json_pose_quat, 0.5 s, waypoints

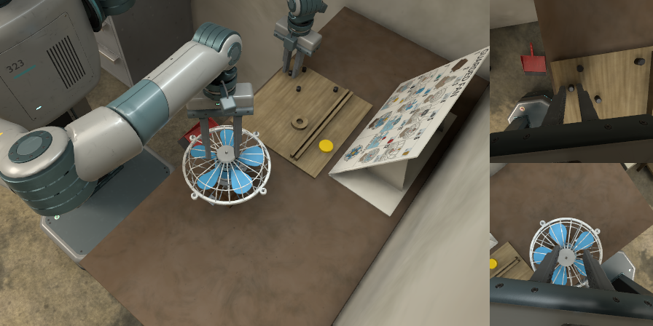R 532 125 199, 17 -17 -97, -72 -70 0, 51. L 434 558 30, -1 0 -100, 100 1 -1, 24. Base. Camera 841 -210 952, -29 40 -87, 78 63 3
{"right": {"position": [0.532, 0.125, 0.199], "rotation": [0.046, 0.915, -0.386, 0.111], "gripper": 0.051}, "left": {"position": [0.434, 0.558, 0.030], "rotation": [0.001, -0.705, -0.709, 0.003], "gripper": 0.024}, "base": [0.000, 0.000, 0.000]}

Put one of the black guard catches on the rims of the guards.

{"right": {"position": [0.524, -0.006, 0.222], "rotation": [0.031, 0.918, -0.387, 0.076]}, "left": {"position": [0.434, 0.557, 0.025], "rotation": [-0.001, -0.705, -0.709, 0.000], "gripper": 0.000}}
